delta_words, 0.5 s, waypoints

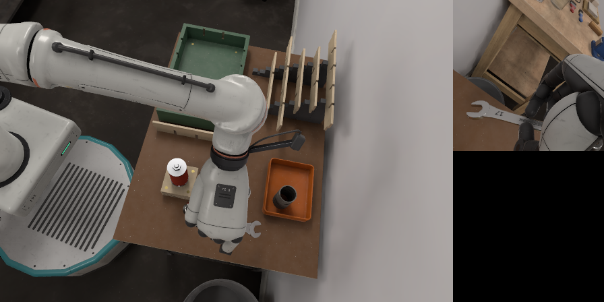R 43 655 108, -2 100 0, -14 0 -99, 2, tips 24 48 155, 26 81 157, 10 63 91, -14 60 81, -31 59 74. Camera 772, 6 92 39, 100 -7 0

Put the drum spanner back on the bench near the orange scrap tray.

R right 9 down 101 near 2 ccw 1 tipright 1 close 2t500503498i500497498m500500501r500500500l501500501
